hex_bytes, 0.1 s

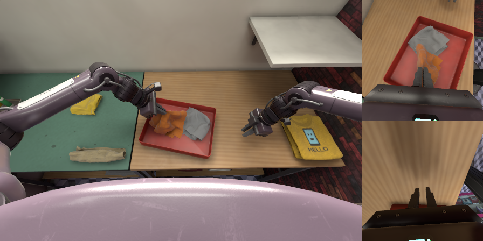R 301 621 298, -31 95 -2, 0 -2 -100, 16. L -82 544 364, 50 85 14, 13 9 -99, 3. Base. Head 0 60. Camera 682, 0 86 50, 100 0 0

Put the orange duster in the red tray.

800800800800800800D9F7B77888767DE7FE7EDFEC800800800800800
